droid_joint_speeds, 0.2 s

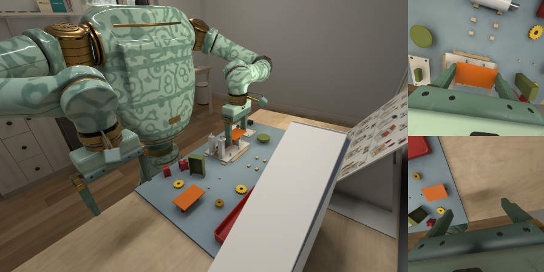R joints 77 75 -80 127 113 -103 84, 367 -326 160, 0 1 -100, 0 -100 -1, 110. L joints 66 32 -78 119 105 -120 124, 371 100 105, 0 -1 -100, 0 -100 1, 83. Torso joints 328. Base. Camera 712 -423 450, -61 63 -49, 74 67 -7

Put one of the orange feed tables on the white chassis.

[0.00, 0.00, 0.00, 0.00, 0.00, 0.00, 0.00, 0.00, -0.11, -0.01, -0.01, -0.05, -0.15, 0.06, -0.08, 0.34, 0.000, 0.000, 0.000, 0.00]
